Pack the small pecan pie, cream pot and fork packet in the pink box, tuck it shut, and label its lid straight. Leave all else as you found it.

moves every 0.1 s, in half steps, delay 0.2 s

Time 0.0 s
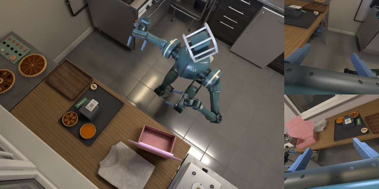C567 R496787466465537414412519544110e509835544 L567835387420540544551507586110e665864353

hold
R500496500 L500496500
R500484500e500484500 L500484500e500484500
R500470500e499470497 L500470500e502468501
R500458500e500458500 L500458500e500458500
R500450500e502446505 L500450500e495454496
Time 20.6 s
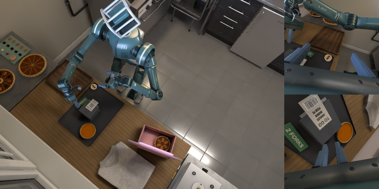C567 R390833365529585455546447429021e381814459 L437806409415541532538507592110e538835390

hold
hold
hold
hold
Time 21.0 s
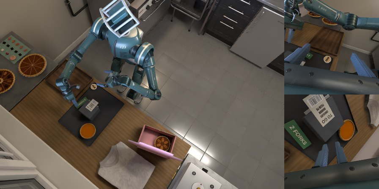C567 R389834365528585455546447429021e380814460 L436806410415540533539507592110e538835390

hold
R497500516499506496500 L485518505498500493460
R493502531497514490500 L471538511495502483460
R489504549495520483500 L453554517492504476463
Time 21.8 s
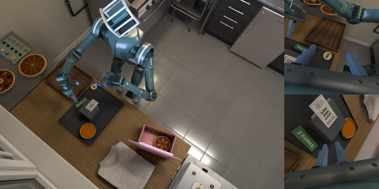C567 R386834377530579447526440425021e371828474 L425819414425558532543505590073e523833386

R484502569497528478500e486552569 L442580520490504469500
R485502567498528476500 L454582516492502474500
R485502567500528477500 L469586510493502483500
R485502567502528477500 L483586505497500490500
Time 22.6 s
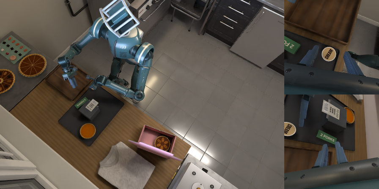C567 R379835407528568432471438427021e366845505 L409855419448581527546500589068e507838391

R484502564507526475500
R484504564504526476500
R483504566504526476500
R485504567506526477500e516514563
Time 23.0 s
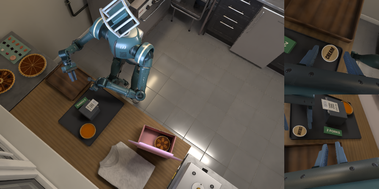C567 R376835421526565429447448433021e367850518 L409860419448581527546500589068e508840391

R483504566506528477500
R483504566505528474500
R483504566505526474500
R484504564506526477500
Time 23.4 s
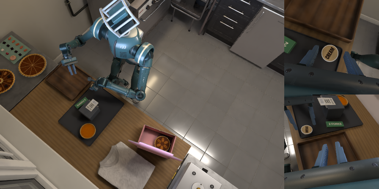C567 R372836436523563426426462445021e371852533 L409860419448581527546500589068e508840391

R484504564506526477500e532514547
R483502566504528476500e538518541
R483504566504528476500e539516539
R484504564506526477500e538512537
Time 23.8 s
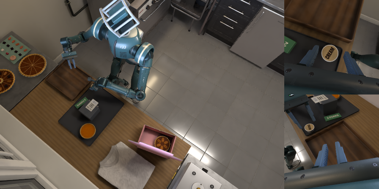C567 R368837450519562424411479461021e378855544 L409860419448581528546500589068e508840391

R486504559505524479500
R488504547504518482500
R491504533503512486500
R495500515
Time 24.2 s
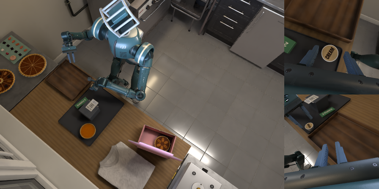C567 R365837464514562422402495478021e386858551 L409860419448581527546500589068e508840391

R499500504501502498500
R500500500
hold
L500502500
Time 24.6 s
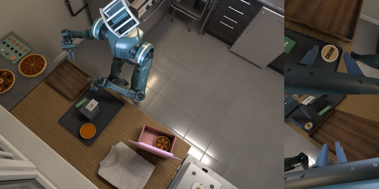C567 R364837467514561422402500482021e387858552 L409860419448581527546500589068e508840391

L498516499
L498530499
L498534499
L496528501500500500481
L497518501
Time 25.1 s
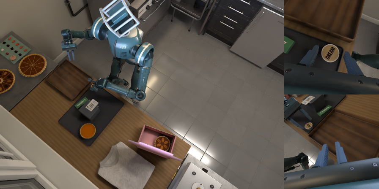C567 R364837467514561422402500482021e387858552 L409864419448581528546500589068e509841392

L499508502
L500502500
hold
L500500500500500500497
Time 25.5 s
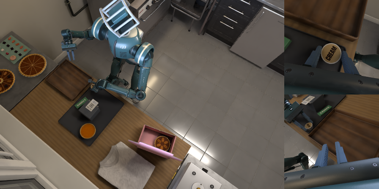C567 R364837467514561422402500482021e387858552 L408867420448581528546500589051e509842393

hold
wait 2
L500476500
L500448500
L500420500
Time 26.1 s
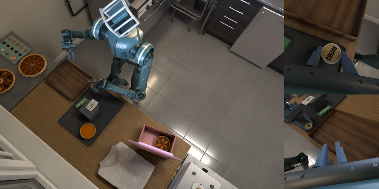C567 R364837467514561422402500482021e387858552 L409866420448581528546500589049e508842393

L501404498e474464482
L511398487498496499500e481460481
L523406470497492501500
L542436443497486503500
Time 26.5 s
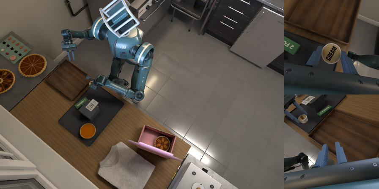C567 R364838467514561422402500482021e387858552 L409846418448581526545500589049e504834389

L558468421497480503500
L566490411497476503500
L566498411497476503500
L566500411495476502500
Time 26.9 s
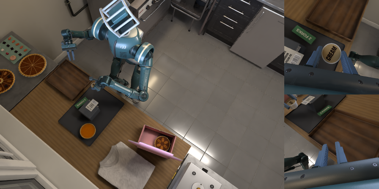C567 R364837467514561422402500482021e387858552 L421837403443580517532504595049e517829385

L568498410495476502500
L568498410495476502500
L566498409496476505500
L566500409496476505500
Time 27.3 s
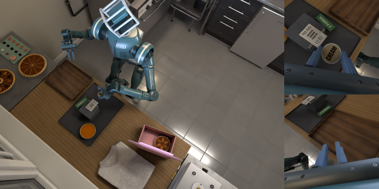C567 R364837467514561422402500482021e387858552 L435837384439579503515507599049e535827386

L568500410495476502500
L568498410495476502500
L569498408495476502500
L571500408495474502500
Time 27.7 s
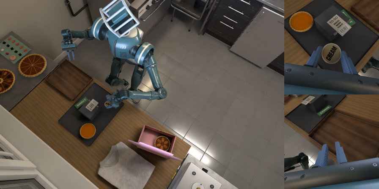C567 R364837467514561422402500482021e387858552 L450836364437577490497511599049e550824389

L570498410495474502500
L568498410494476504500
L568498410496476505500
L572498411497476503500
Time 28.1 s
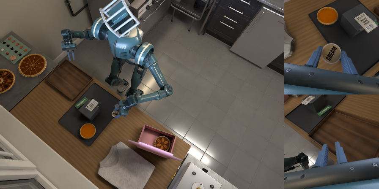C567 R364837467514561422402500482021e387858552 L465836344439575475478514597049e560820393

L575498414497476501500
L579498420499474502500
L582500423504474501500
L586500426506474500500
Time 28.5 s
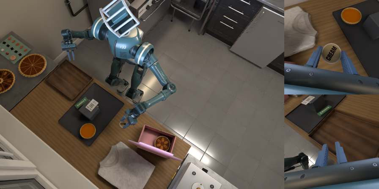C567 R364837467514561422402500482021e387858552 L482836325443574463460515591049e565817396

L589498428506474500500
L592498433508474501500
L594500438511476500500
L595502442511476500500
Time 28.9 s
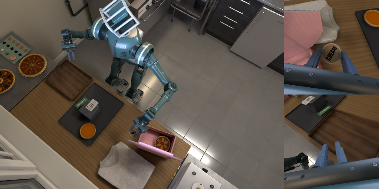C567 R364837467514561422402500482021e387858552 L501836310450575457444509582049e565814395

L594502444513474500500
L592504445513474500500
L582512448511478500500
L552526467507486498500
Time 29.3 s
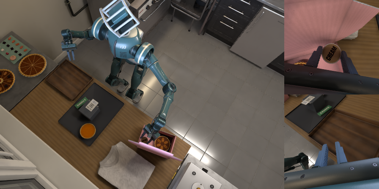C567 R364837467514561422402500482021e387858552 L521836298458579456429502571049e561813392

L519538488
L503528497
L500510500
hold
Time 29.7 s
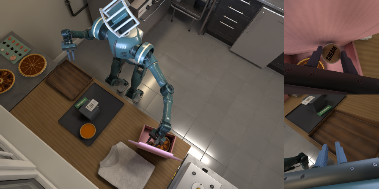C567 R364837467514561422402500482021e387858552 L528842293461581456425500566049e558813390

hold
L503522499
L504546499
L503572499
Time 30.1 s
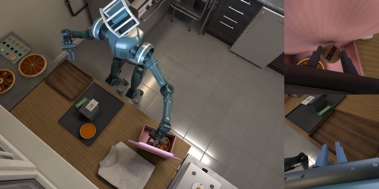C567 R364837467514561422402500482021e387858552 L529844293461581456425500566049e559814391

L501584498
L500580500
L502564501
L500546500
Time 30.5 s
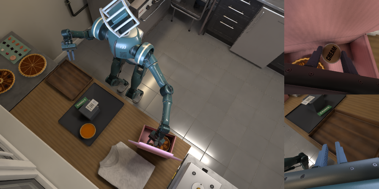C567 R364837467514561422402500482021e387858552 L529860293461581456425500566049e558819392

L500532500500500500509
L500516500
hold
hold
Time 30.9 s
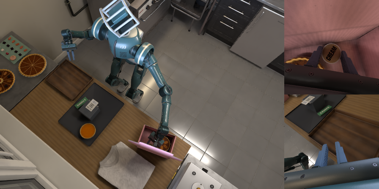C567 R364837467514561422402500482021e387858552 L529868293461581456425500566058e557822392

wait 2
L502476505
L505448510
L507420515
L505404517500500500494
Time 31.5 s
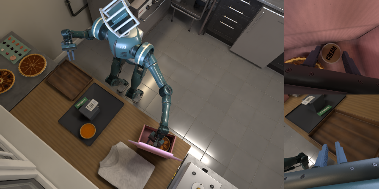C567 R364837467514562422402500482021e387858552 L529864294461581456425500566058e559820393

L496396522
L481404529497500501500
L450434540495500502500e526488516
L419466548495500502500e522496516
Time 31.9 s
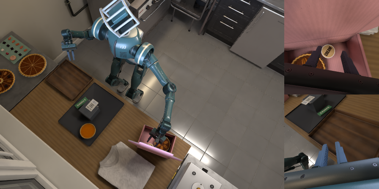C567 R364837467514561422402500482021e387858552 L529844298461581456425501566052e566812395

L404490551493502502500
L402500550491502501500
L400504549492502504500
L400502549492502504500
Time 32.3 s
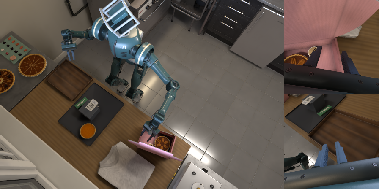C567 R364837467514561422402500482021e387858552 L512837308460578451425503566052e570812398

L402504550492502504500
L402502550492502504500
L402502550493500502500
L401502552496500501500
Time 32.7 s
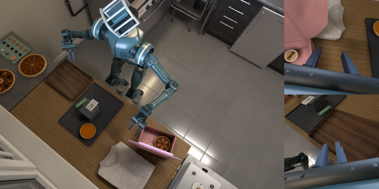C567 R364837467514561422402500482021e387858552 L491838319458574447426506567052e566816397

L401504552
L404504551498502499500
L404504551499502497500
L403504553503502497500
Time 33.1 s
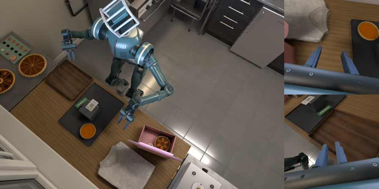C567 R364837467514562422402500482021e387858552 L469839330458572445426508567052e554824391

L403506553506500496500
L403506553509500493500
L403506553512502491500
L402506554512502491500
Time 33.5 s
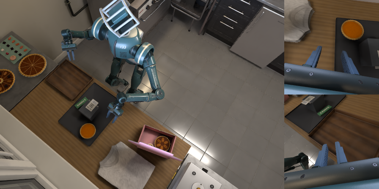C567 R364837467514562422402500482021e387858552 L448840341460575447427509567052e534828386

L404508555514502490500
L406506556516502491500
L406506556517500489500
L406508556517500487500
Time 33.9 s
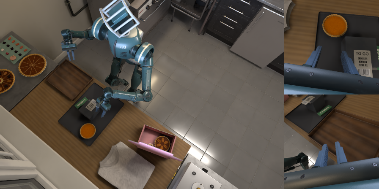C567 R364837467514562422402500482021e387858552 L427841353465583456428507569052e511828384

L403508557519502488500
L403506557519502490500e400458524
L405506558519502490500
L408508555519500490500
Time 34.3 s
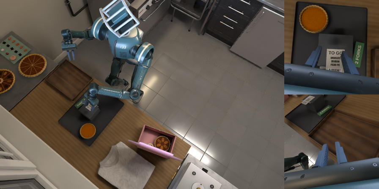C567 R364837467514562422402500482021e387858552 L406843365473591468429504570052e487821389

L416524551516500491500
L428544542513500492500
L455566524
L482580509503502499500
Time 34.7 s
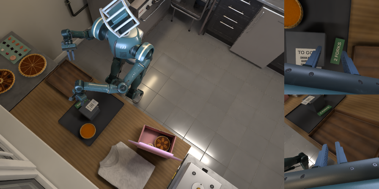C567 R364837467514562422402500482021e387858552 L387846377480596479429501571052e467814400

L496574499
L498556499
L500530500
hold
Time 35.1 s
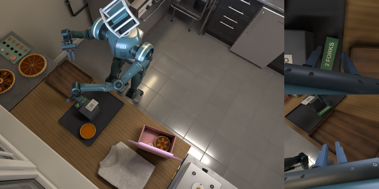C567 R364837467514562422402500482021e387858552 L383861379482597482430500571052e466819403

hold
hold
L499510497
L499522496
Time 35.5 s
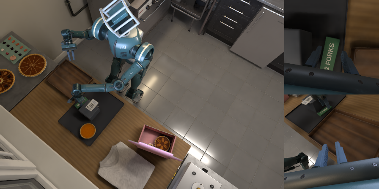C567 R364837467514561422402500482021e387858552 L383864379482597482430500571052e466820403

L499524496
L499520497500500500485
L500514500
hold
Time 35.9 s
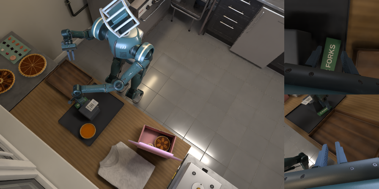C567 R364837467514561422402500482021e387858552 L383868378482597482430500571052e466821404

L500502500
hold
L500502500500500500496
hold
L500498500
L500478500
L501452498
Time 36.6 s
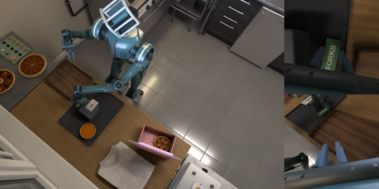C567 R364837467514561422402500482021e387858552 L383869378482597482430500571039e466821404

L500422500
L503404499
L513398492497500501500e503462484
L531406484495500502500
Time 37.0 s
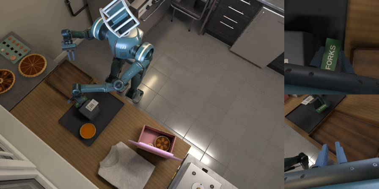C567 R364837467514561422402500482021e387858552 L383857378481597482430500571039e466814402

L558434468492502504500
L582466455487506506500
L593488448485506505500
L595496447485506505500
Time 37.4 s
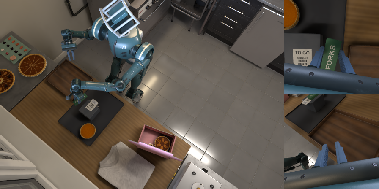C567 R364837467514561422402500482021e387858552 L392839373479595477431502572039e477813393

L595500449487506506500e600532463
L595500449487506508500e604530471
L595498447485504507500e604520477
L595498447485504505500e603516486
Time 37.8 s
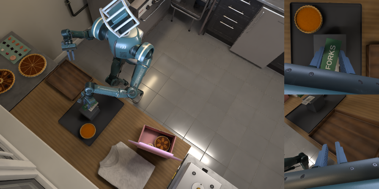C567 R364837467514561422402500482021e387858552 L413838362472591468434506575039e499820384

L595496449488506504500
L594498451490506505500
L594498451492506504500
L596498449496506501500
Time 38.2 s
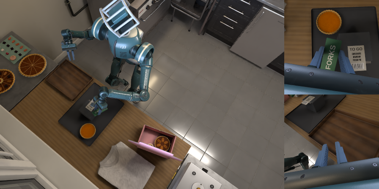C567 R364837467514561422402500482021e387858552 L433838351467586460437511577039e522822382

L596500449
L596500451501504498500
L595500453503506497500
L598500452506506496500
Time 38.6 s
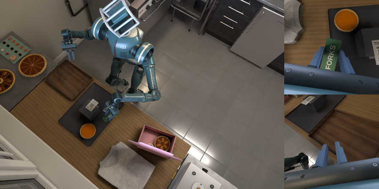C567 R364837467514561422402500482021e387858552 L454838340465584459439513579039e541821385

L598500452506506494500
L597500454509506493500
L599502454512504491500
L599502454513504492500
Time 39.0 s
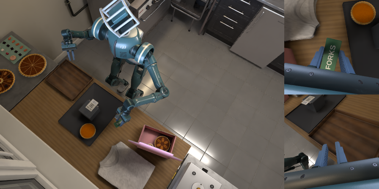C567 R364837467514561422402500482021e387858552 L475837330466587464444511582039e553816388

L599500454514504490500
L598500456512506489500
L599500454512506489500
L599502454514506490500
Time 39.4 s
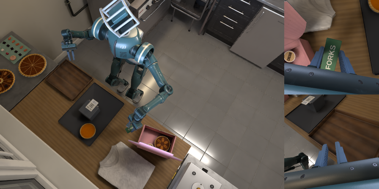C567 R364837467514561422402500482021e387858552 L497837320470592475447506585039e557812389

L594506457512504489500
L584512462510504489500
L551526476
L519536490503502497500
